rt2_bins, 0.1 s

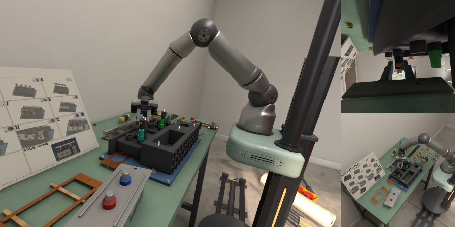R 452 324 106, -45 81 -38, -87 -49 0, 27. Base. Camera 136 852 311, 35 -90 -26, -91 -39 12

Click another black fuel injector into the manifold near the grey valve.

0 129 125 137 128 128 128 175 128 128 128
